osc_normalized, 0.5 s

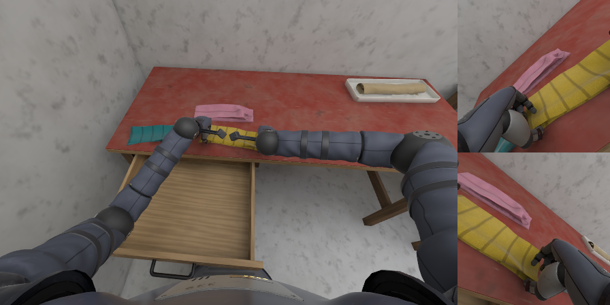R 573 -125 818, 13 -3 -99, 97 -22 14, 15, tips 15 25 124, 15 68 125, 6 43 74, -10 40 67, -21 39 60. L 619 89 818, 14 -2 -99, -97 18 -14, 16, tips 15 -25 124, 15 -68 126, 7 -43 74, -10 -40 66, -21 -39 60. Base. Head 0 54. Camera 121 0 1397, 58 0 -81, 0 -100 0

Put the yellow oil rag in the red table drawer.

[0.042, -0.007, 0.009, -0.016, -0.105, 0.005, 0.87, -0.008, 0.043, -0.003, 0.002, -0.044, 0.001, 0.000, 0.000, 0.000, 0.000, 0.000, 0.000, 0.000, 0.000, 0.000, 0.040, -0.008, 0.000, -0.028, -0.102, -0.002, 0.95, 0.002, -0.054, 0.001, 0.008, 0.076, 0.001, 0.000, 0.000, 0.000, 0.000, 0.000, 0.000, 0.000, 0.000, 0.000, 0.000, 0.000, 0.000, 0.000, 0.000]
